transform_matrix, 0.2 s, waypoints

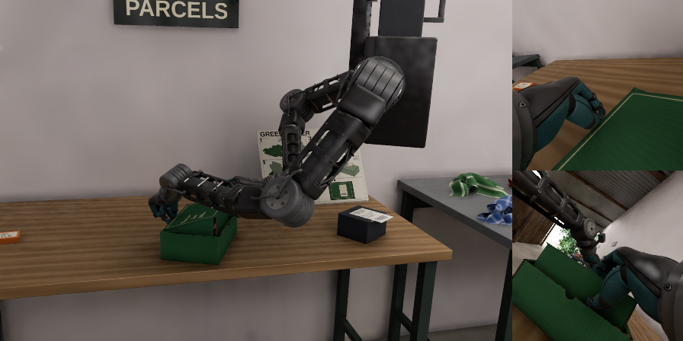R 455 80 117, 62 35 -70, 64 29 71, 44, tips 15 18 124, 24 77 125, 6 77 125, -10 40 66. L 619 105 65, -5 -40 -92, -93 34 -10, 0, tips 15 -44 122, 24 -52 125, 5 -50 125, -10 -41 60. Base. Camera -24 1416 597, 27 -93 -25, -96 -28 3
right matrix: -0.453 0.640 0.621 0.455 0.891 0.291 0.350 0.080 0.043 0.711 -0.702 0.117; gripper: 0.044; thumb: 0.015 0.018 0.124; index: 0.024 0.077 0.125; middle: 0.006 0.077 0.125; ring: -0.010 0.040 0.066
left matrix: -0.351 -0.935 -0.050 0.619 -0.852 0.342 -0.396 0.105 0.387 -0.097 -0.917 0.065; gripper: 0.000; thumb: 0.015 -0.044 0.122; index: 0.024 -0.052 0.125; middle: 0.005 -0.050 0.125; ring: -0.010 -0.041 0.060
base: 0.000 0.000 0.000

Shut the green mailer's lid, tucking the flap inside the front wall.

right matrix: -0.452 0.653 0.608 0.458 0.891 0.296 0.344 0.079 0.044 0.697 -0.715 0.117; gripper: 0.043; thumb: 0.013 0.019 0.124; index: 0.024 0.078 0.125; middle: 0.006 0.078 0.125
left matrix: -0.351 -0.935 -0.048 0.618 -0.853 0.340 -0.396 0.105 0.387 -0.098 -0.917 0.065; index: 0.023 -0.050 0.125
